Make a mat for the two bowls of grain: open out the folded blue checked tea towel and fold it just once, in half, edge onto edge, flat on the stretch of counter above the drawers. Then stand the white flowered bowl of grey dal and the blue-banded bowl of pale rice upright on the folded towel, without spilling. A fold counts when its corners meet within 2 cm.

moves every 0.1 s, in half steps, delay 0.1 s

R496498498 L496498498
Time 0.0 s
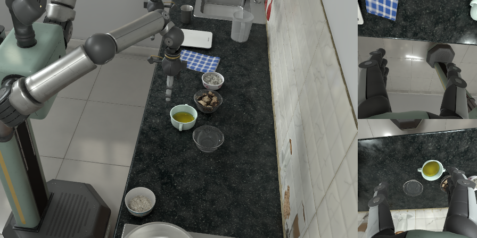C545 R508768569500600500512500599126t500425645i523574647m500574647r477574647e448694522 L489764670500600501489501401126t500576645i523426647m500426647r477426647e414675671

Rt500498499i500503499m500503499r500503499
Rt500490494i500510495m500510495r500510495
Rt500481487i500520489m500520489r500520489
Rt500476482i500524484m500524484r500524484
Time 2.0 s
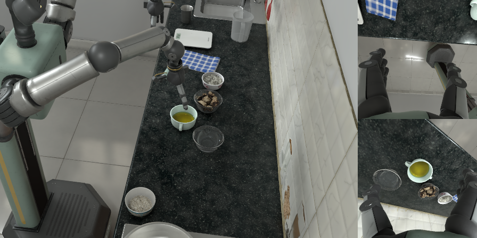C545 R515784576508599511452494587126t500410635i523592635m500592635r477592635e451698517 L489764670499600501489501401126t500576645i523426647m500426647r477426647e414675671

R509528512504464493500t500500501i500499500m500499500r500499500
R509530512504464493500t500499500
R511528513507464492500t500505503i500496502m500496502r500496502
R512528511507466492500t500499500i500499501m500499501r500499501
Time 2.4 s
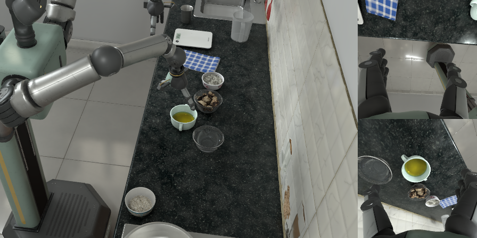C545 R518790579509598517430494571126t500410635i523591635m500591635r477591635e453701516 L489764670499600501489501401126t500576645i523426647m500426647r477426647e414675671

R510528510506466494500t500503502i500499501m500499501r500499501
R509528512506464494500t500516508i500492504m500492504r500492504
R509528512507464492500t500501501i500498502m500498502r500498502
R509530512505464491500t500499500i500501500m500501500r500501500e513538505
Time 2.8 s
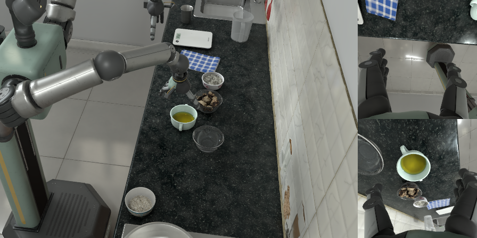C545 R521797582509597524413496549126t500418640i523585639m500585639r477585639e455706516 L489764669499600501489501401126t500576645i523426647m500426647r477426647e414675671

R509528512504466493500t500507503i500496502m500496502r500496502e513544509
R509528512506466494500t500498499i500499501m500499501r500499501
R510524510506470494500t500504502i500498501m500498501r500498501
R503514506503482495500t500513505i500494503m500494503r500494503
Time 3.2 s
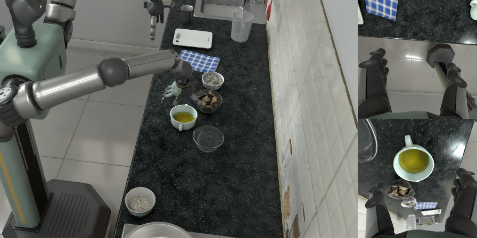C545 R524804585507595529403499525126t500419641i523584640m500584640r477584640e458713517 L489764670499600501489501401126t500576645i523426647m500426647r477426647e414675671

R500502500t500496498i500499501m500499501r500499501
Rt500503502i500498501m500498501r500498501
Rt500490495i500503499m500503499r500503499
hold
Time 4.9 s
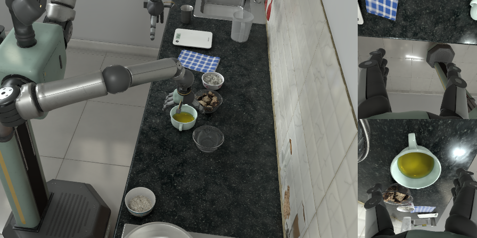C545 R525815586506595530402500521126t500415639i523584641m500584641r477584641e459724520 L489764670499600501489501401126t500576645i523426647m500426647r477426647e414675671

R497532496t500504503
R496520498t500513506i500494503m500494503r500494503
R496516498t500503502i500497502m500497502r500497502
R496514498t500507503i500496502m500496502r500496502
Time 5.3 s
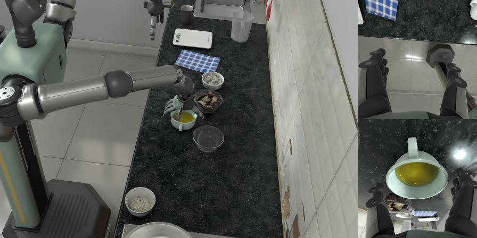C545 R526823586507595530402500521126t500418642i523582642m500582642r477582642e460729521 L489764670499600501489501401126t500576645i523426647m500426647r477426647e413675671

R496508498t500519506i500490504m500490504r500490504
Rt500498499i500499500m500499500r500499500
Rt500507503i500496502m500496502r500496502
Rt500488495i500504499m500504499r500504499
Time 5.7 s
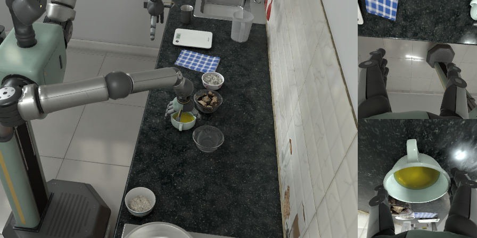C545 R526825586507595530402500521126t500430646i523575645m500575645r477575645e460730521 L489764670499600501489501401126t500576645i523426647m500426647r477426647e414675671

Rt500492496
R496498498t500492496
Rt500503501i500497501m500497501r500497501
Rt500509502i500493502m500493502r500493502
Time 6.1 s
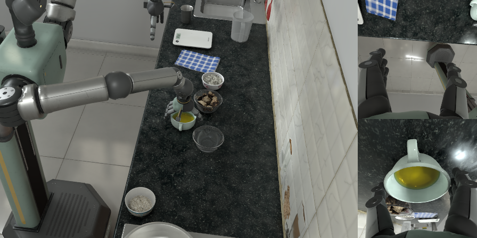C545 R526825586507595530402500521126t500421642i523578644m500578644r477578644e460730521 L489764670499600501489501401126t500576645i523426647m500426647r477426647e414675671

Rt500512502i500490502m500490502r500490502
Rt500509501i500490501m500490501r500490501
Rt500507501i500490501m500490501r500490501
Rt500507500i500490500m500490500r500490500
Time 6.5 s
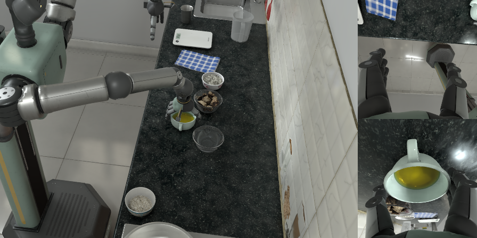C545 R526825586507595530402500521119t500431645i523569646m500569646r477569646e460730521 L489764670499600501489501401126t500576645i523426647m500426647r477426647e414675671

Rt500508500i500495500m500495500r500495500
Rt500501500i500495500m500501500r500495500
Rt500499501i500499500m500496501r500499500
Rt500507503i500494501m500490502r500495501
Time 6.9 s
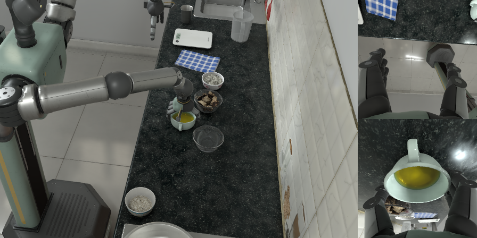C545 R526825586507595530402500521111t500435645i523560646m500564646r477560646e460730521 L489764670499600501489501401126t500576645i523426647m500426647r477426647e414675671

Rt500518504i500491502m500487502r500491502
Rt500521504i500491502m500487502
Rt500523503i500488501m500484502r500488501
hold
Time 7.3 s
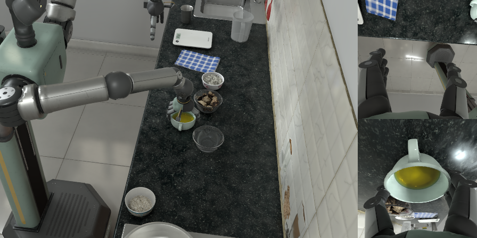C545 R526825586507595530402500521110t500435646i523559647m500563646r477559647e460730521 L489764670499600501489501401126t500576645i523426647m500426647r477426647e414675671

Rt500521502i500487501m500483502
Rr500487501
hold
R495490497
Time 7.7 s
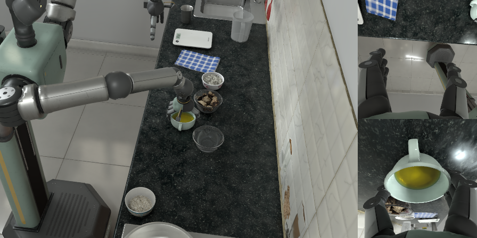C545 R526825586507595530402500521109t500436645i523559647m500563646r477559647e460730521 L489764670499600501489501401126t500576645i523426647m500426647r477426647e414675671

R493474496
R494464494
R492462493
R494470494
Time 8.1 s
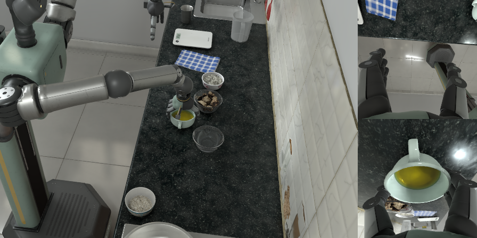C545 R525821586507595530402500521109t500436645i523559647m500563646r477559647e460727520 L489764670499600501489501401126t500576645i523426647m500426647r477426647e414675671

R496484498
R496494500
hold
hold
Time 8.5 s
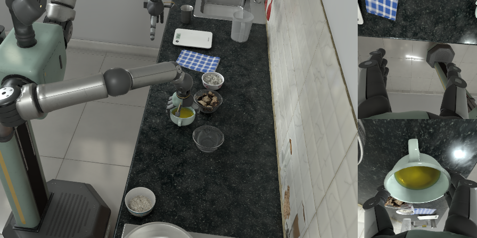C545 R525817586507595530402501521109t500436645i523559647m500563646r477559647e460725519 L489764670499600501489501401126t500576645i523426647m500426647r477426647e414675671

R488494484
R475492470
R464488457
R455484450
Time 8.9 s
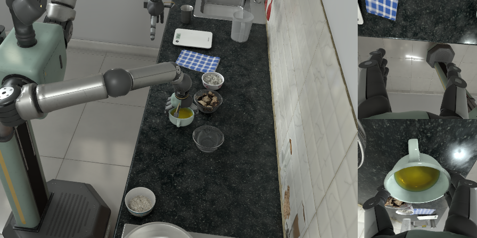C545 R523817584507595530402501521109t500436645i523559647m500563646r477559647e461722514 L489765670499600501489500401126t500576645i523426647m500426647r477426647e414675671

R454484443
R455484441
R460488437501498503500
R469490433
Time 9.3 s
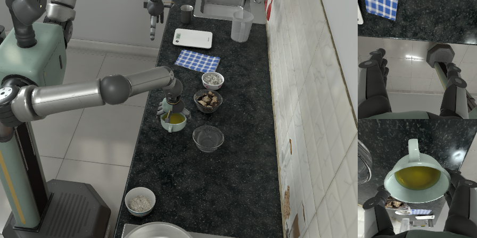C545 R513814572507595530402501521109t500436645i523559647m500563646r477559647e461715497 L489764669499600501489501401126t500576645i523426647m500426647r477426647e414675671

R477494426
R483496422
R492496418
R497498414
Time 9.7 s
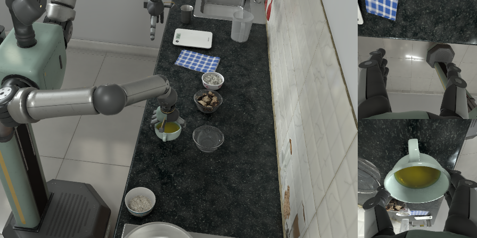C545 R508813557506595531402500520109t500436645i523559647m500563646r477559647e458713482 L489764669499600501489500401126t500576645i523426647m500426647r477426647e414675671

R499500415
R500502413
R502502414
R502500414
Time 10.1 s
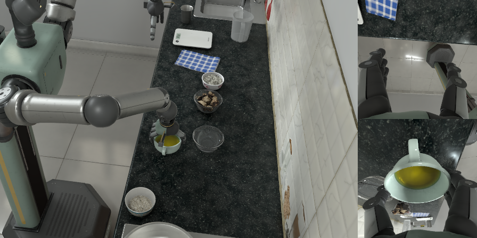C545 R508813538506595531402500520109t500436645i523559647m500563646r477559647e454712468 L489764669499600501489500401126t500576645i523426647m500426647r477426647e414675671

R502500414e478508449
R502500414e480518450
R501506419e480514457
R502508426e484516464
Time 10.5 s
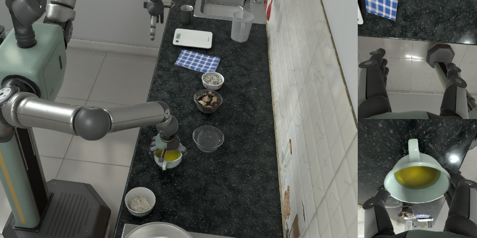C545 R509814520506595531402500520109t500436645i523559647m500563646r477559647e449714456 L489764670499600501489500401126t500576645i523426647m500426647r477426647e414675671

R500516438e488526468
R499526452
R500530466
R501530478
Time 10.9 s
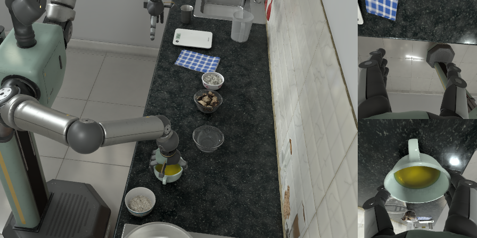C545 R509818506506595531402500520109t500436645i523559647m500563646r477559647e445718449 L489764669499600501489501401126t500576645i523426647m500426647r477426647e414675671

R500526488
R498520495
R496510498
hold
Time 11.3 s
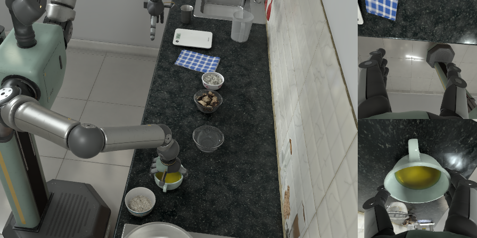C545 R510825503506595531402500520109t500436645i523559647m500563646r477559647e446721448 L489764669499600501489501401126t500576645i523426647m500426647r477426647e414675671

hold
hold
Rt500515503i500491501m500487502r500491501
R498500499t500505501i500497500m500496501r500497500
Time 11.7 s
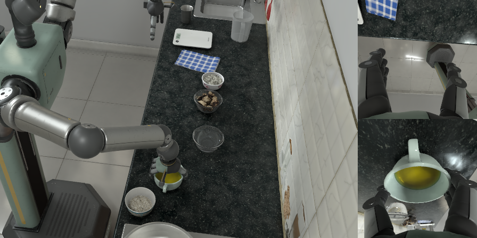C545 R510825503506595530402500520109t500436645i523559647m500563646r477559647e446721448 L489764670499600501489501401126t500576645i523426647m500426647r477426647e414675671

Rt500499500i500501500m500501500r500501500
hold
Ri500501500r500501500
Rt500500501m500501500
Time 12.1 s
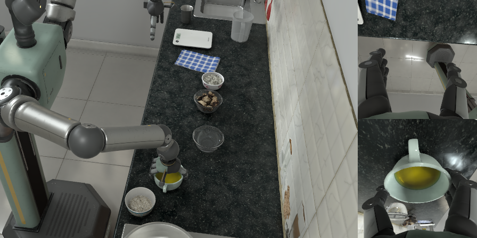C545 R510825503506595530402500520113t500434644i523561646m500565646r477561646e446722448 L489764669499600501489501401126t500576645i523426647m500426647r477426647e414675671

Rt500498500i500503500m500503500r500503500
Rt500494500i500509500m500506500r500509500
Rt500490499i500512500m500509500r500512500
Rt500489498i500512499m500509499r500512499
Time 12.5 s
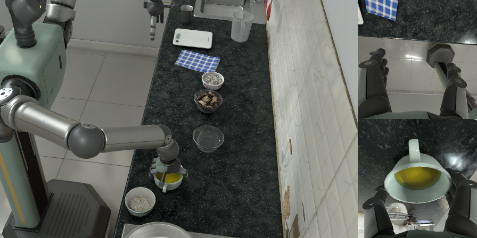C545 R510825503506595530402500520119t500431645i523565646m500568646r477565646e446722448 L489764669499600501489501401126t500576645i523426647m500426647r477426647e414675671

Rt500489497i500510497m500509497r500510497
Rt500493497i500507497m500506497r500507497
hold
hold
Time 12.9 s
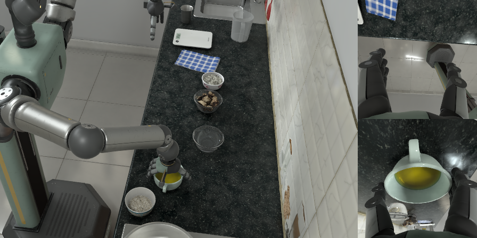C545 R510825503506595530402500520126t500419642i523579644m500579644r477579644e446722448 L489764669499600501489501401126t500576645i523426647m500426647r477426647e414675671

Ri500501499r500501499
hold
hold
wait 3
R496476498i500501499m500501499r500501499
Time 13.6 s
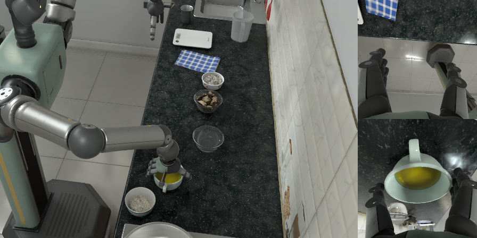C545 R510825503506595530402500520126t500417641i523581643m500581643r477581643e446722448 L489764669499600501489501401126t500576645i523426647m500426647r477426647e414675671

R496452498500502500500t500499499
R495432502500504500500i500502499m500502499r500502499
R487424507496508503500t500501501i500499501m500499501r500500501
R475428516494516506500t500503501i500499500m500499500r500501500
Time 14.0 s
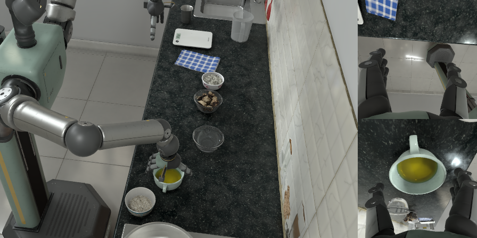C545 R510816503507595530402500521126t500417640i523582642m500582642r477582642e444717447 L489764669499600501489501401126t500576645i523426647m500426647r477426647e414675671

R462438523491524509500t500509504i500496502m500496502r500496502
R455444528490528510500t500503502m500497502r500496502e494460515 L498498499
R453446531490530510500t500499500i500501500m500501500r500498501
R459456525490528510500t500504502i500498501m500497501r500495502
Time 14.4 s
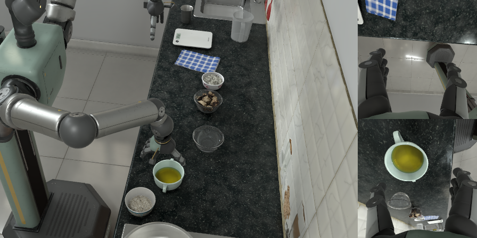C545 R503802508506597524407497537126t500422643i523579643m500579643r477580643e441708448 L489764669499600501489501401126t500576645i523426647m500426647r477426647e414675671

R466466520492522507500t500500501i500499501m500497501r500498501
R481482510495512504500t500499500i500501500m500499500r500501500
Rt500507503i500496502m500496502r500497502
Rt500502501i500499501m500502500r500500501
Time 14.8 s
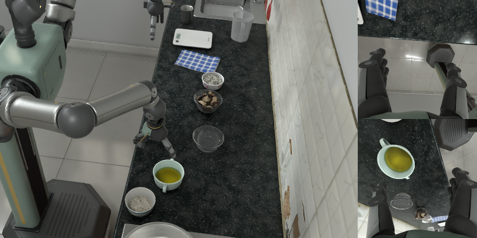C545 R496795512504598517415495552126t500421643i523579644m500577644r477578644e441703450 L489764670499600501489501401126t500576645i523426647m500426647r477426647e414675671

Ri500497502m500498502r500497502
R496498498t500505502i500497501m500499500r500496501
Rt500499499i500498501m500498501r500499500 L496498500
Rt500499499 L497496505499496497500
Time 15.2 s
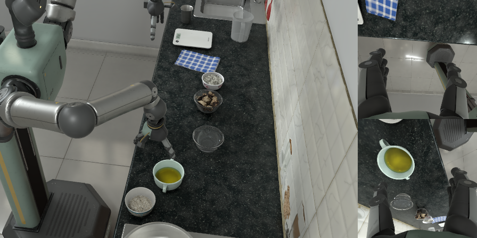C545 R496795512504598517415494552126t500423645i523577645m500577645r477576646e441703451 L489764669499600501489501401126t500576645i523426647m500426647r477426647e414675671

L498494512497492496500
L497494521496490495500
L495494529495486493500
L494492536495482493500
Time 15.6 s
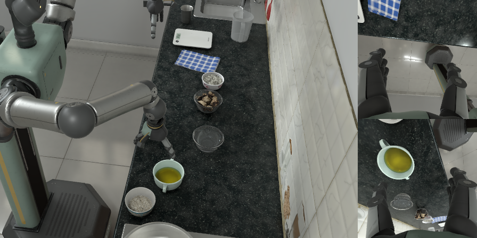C545 R496795512504598517415494552126t500423644i523576646m500576646r477575646e441703451 L489764672502600499494499400126t500576645i523426647m500426647r477426647e412676673

L493492542493478492500
L493496546490476490500
L493500551488474489500
L490504556488472489500
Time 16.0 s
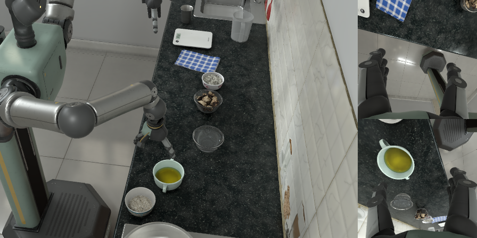C545 R496795512504598517415494552126t500423644i523576646m500576646r477576646e441703451 L489763681509599493509493401126t500576645i523426647m500426647r477426647e406681679

L489508558487468491500
L488514559484466491500
L486524559482466490500
L488532555480466491500
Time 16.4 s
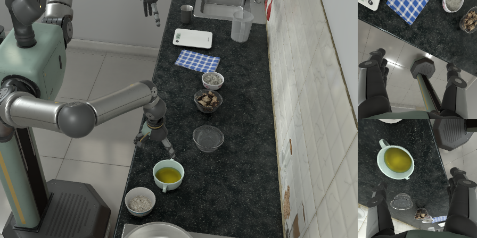C545 R496795512504598517415494552126t500423644i523576646m500576646r477576646e441703451 L487765694518597486531481407126t500576645i523426647m500426647r477426647e399689687

L490540552477466492500
L493550546476466494500
L498558538475466495500
L503566527474466497500e497580530
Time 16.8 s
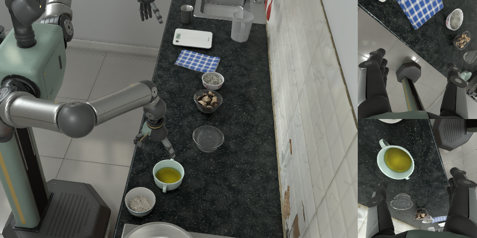C545 R496795512504598517415494552126t500423644i523576646m500576646r477576646e441703451 L486774706529593476551463422126t500576645i523426647m500426647r477426647e393702694

L510570515476470498500e508584527
L519574503475472500500e518584521
L526574494476474503500e526576514
L536574481477478505500e537576511
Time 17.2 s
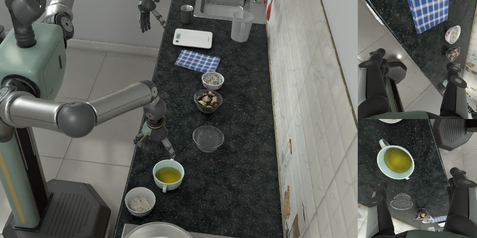C545 R496795512504598517415494552126t500423644i523576646m500576646r477576646e441703450 L489790710537586465567450445126t500576645i523426647m500426647r477426647e394720700

L544572470477480505500e548576504
L553566461478482506500e557566497
L560556453482486508500
L565548444485488510500
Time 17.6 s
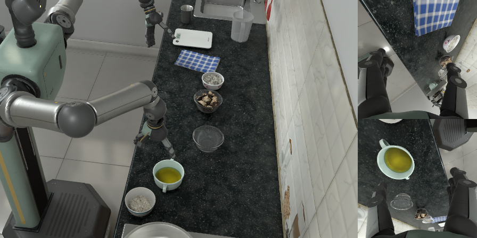C545 R496795512504598517415494552126t500423644i523576646m500576646r477576646e441703450 L497804705539581457575445464126t500576645i523426647m500426647r477426647e403735701

L569536442488490509500e573538479
L571524441492492507500e573524476
L578512440496494507500e582512467
L577508439501498507500e588502464
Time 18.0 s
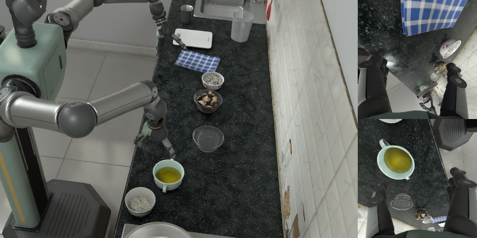C545 R496795512504598517415494552126t500423644i523576646m500576646r477576646e441703450 L514815692537579451582448478126t500576645i523426647m500426647r477426647e418743697

L572502448508500507500e584496459
L562502459516504504500e577490460
L552502472521510503500e572482455
L543502487527516501500e569472453
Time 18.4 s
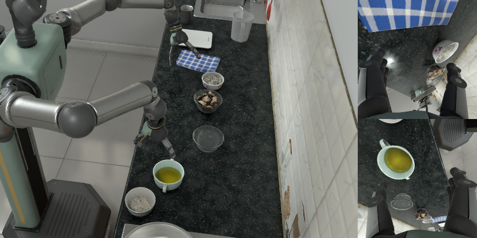C545 R496795512504598517415494552126t500423644i523576646m500576646r477576646e441703450 L528817682533582454585452476126t500576645i523426647m500426647r477426647e435742689

L533504502530520499500e559474459
L525500513533520498500e546476462
L517498523535522499500e541478463
L516494529534522500500e543476460
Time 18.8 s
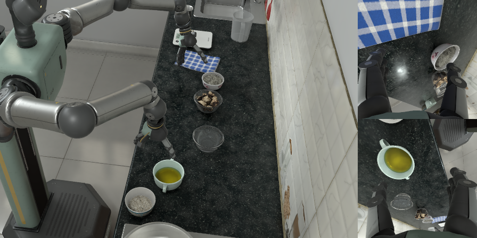C545 R496795512504598517415494552126t500423644i523576646m500576646r477576646e441703450 L538818681527591470580461454126t500576645i523426647m500426647r477426647e447737681

L514486533534522500500e538480464
L513478535532520499500e531480465
L509478537531520501500e528476470
L507474538530518500500
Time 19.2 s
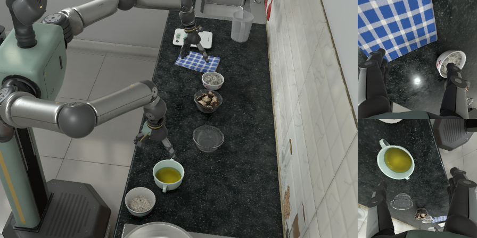C545 R496795512504598517415494552126t500423644i523576646m500576646r477576646e441703450 L542817688524596487571473435126t500576645i523426647m500426647r477426647e454731674

L506470535525516500500
L505472532522514501500
L505474528522512501500
L504476523518510501500
